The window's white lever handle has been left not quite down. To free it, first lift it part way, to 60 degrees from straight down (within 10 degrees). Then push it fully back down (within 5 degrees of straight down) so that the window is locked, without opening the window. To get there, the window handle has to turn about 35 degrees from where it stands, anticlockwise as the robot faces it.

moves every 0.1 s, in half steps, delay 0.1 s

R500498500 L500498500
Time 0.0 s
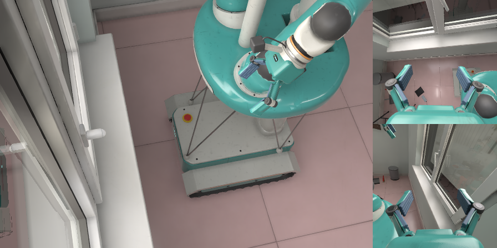C563 R501724500475516404406471520096e585702566 L547716379443578475483519597096e615699449

L494500500501500502500
L484506497504498505500
L466516495506498513500
L447526493511496519500
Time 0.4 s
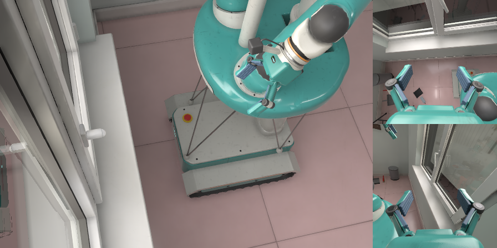C563 R501724500475516404406471520096e585702566 L543717379440576476482516597096e614699449

L427534491515496525500
L416538489517494530496
L411542488518494534500
L409542489518494534485
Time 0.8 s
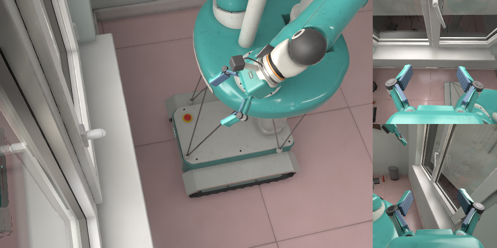C563 R501724500475516404406471520096e585702566 L526726377427565482476500597095e610697445

L408540490518494534500
L408542490519494536483
L409540489518494534500
L416538489517494530486
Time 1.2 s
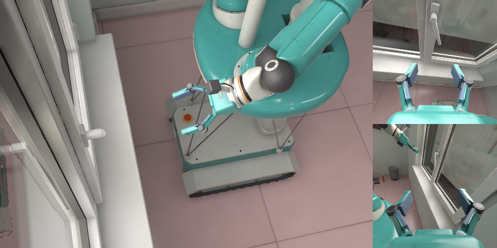C563 R501724500475516404406471520096e585702566 L507735374413548486474481595070e604695435

L421534493514496527500
L428532493512496523493
L432530494512496521500
L432528494511496519500
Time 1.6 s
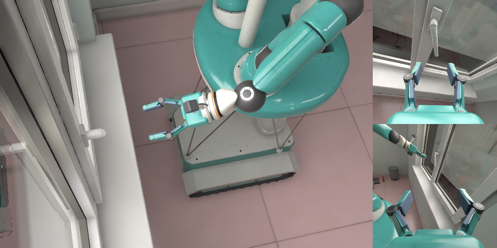C563 R501724500475516404406471520096e585702566 L491743373407534488476467591058e595694423

L437526494508496516500
L444522496507498514500
L457516498504498511500
L470510500503498508500
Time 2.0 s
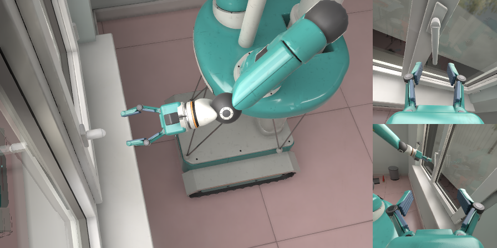C563 R501724500475516404406471520096e585702566 L479748372404525487478460589058e586696413

L485504499
L496500499501500502500
hold
hold
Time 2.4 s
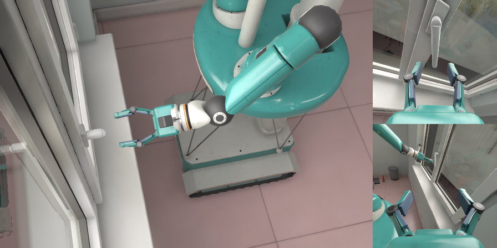C563 R501724500475516404406471520096e585702566 L477749371404524487478459588058e584696412

hold
hold
L500496500
L500494500
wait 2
L498498501
L485506501
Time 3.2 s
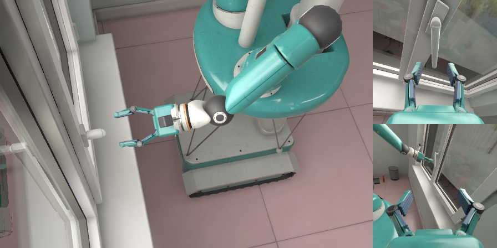C563 R501724500475516404406471520096e585702566 L477749371404524487478459588058e584696412

L468514500500500500488
L451520498
L444524498500500500471
L453520497
